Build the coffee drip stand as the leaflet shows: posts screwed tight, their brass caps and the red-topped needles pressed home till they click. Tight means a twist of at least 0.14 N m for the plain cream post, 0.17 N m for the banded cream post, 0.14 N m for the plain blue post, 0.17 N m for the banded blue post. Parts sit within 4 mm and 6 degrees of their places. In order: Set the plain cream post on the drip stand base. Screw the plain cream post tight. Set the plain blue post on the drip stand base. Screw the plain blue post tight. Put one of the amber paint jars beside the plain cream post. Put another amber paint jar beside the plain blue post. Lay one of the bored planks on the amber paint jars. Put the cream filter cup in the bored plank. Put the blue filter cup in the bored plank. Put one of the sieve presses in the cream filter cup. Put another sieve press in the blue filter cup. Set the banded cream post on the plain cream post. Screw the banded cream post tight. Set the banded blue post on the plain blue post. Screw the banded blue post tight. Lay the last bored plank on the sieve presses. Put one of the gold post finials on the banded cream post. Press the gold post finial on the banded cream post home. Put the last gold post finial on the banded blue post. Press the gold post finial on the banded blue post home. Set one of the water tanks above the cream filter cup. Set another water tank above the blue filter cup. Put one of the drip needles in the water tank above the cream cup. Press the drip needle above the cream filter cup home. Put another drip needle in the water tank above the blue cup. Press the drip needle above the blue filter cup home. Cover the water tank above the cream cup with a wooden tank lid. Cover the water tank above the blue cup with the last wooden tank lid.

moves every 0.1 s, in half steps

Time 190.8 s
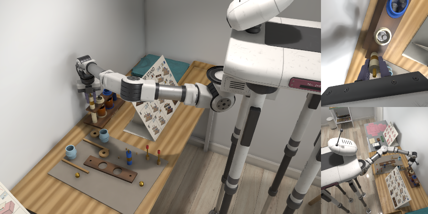C540 R408743550500600500598500522024e470673484

R500502500500618500500
R500502500500618500500
R500502500500618500500
R500502500500618500500
R500502500502620500500
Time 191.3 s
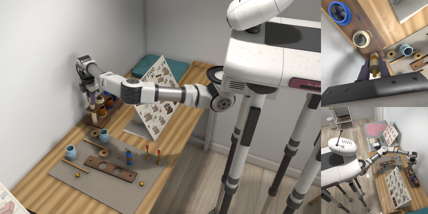C540 R408743550500600500569500428024e469676483

R498502500502618500500
R498502500500618500500
R498502500502618501500
R500502500502620500500
R499502502500606500500
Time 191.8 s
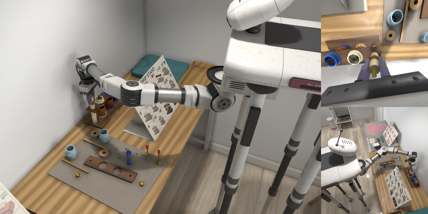C540 R408743550500600500464500407024e469678483

R499500502500584500500
R499500502502554500510
R499500502502526500509
hold
hold
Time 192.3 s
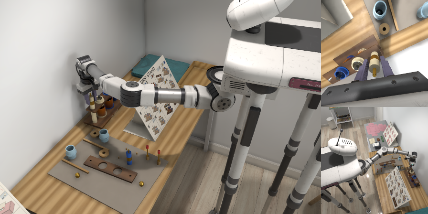C540 R408743550500600500436500424034e469679483

R502500500500500500500
hold
R500500498500488500500
R498500500500466500500
R500500500500436500500
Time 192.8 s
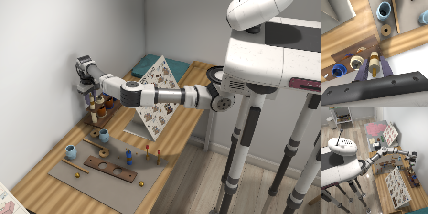C540 R408743550500600500443500418033e469679483

R500500500500406500500
R500500500500388500500
R500500500500382500500
R500500500500382500500e500486502
R500500500500382500500
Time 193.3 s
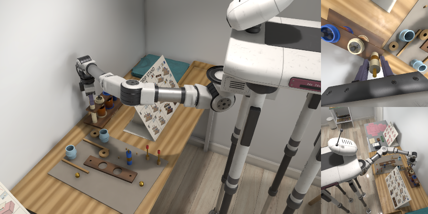C540 R408743550500600500541500409033e469677483

R500500500500382500500
R500500500500382500500
R500500500500382500500
R500500500500382500500
R500500500500380500500
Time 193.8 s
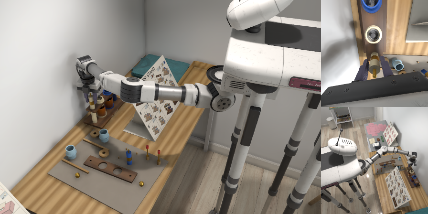C540 R408743550499600500597501478033e470674484

R500500500500380500500
R500500500500394500500
R500500500500416500500
R500500500500446500500
R500500500500474500500
